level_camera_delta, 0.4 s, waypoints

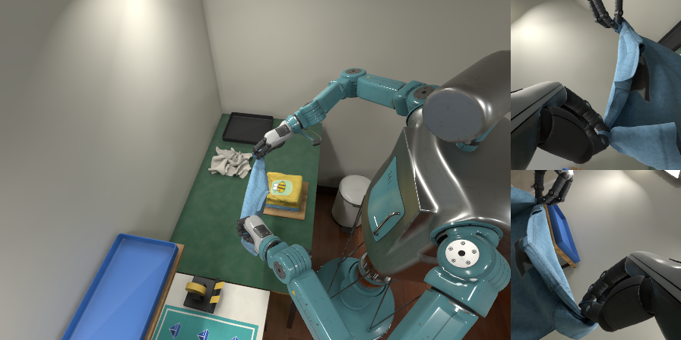R -21 723 640, -59 81 1, -65 -47 -59, 0, tips 18 43 123, 23 57 126, 5 53 124. L -68 758 357, -45 87 19, 38 38 -84, 0, tips 15 -43 122, 22 -57 125, 5 -55 124. Base. Camera 1195, -4 78 62, 100 5 0

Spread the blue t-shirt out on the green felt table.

R529558493497504482500t501529484i496477489m500491495 L527541495495503488500t502489495i499511496m500501500
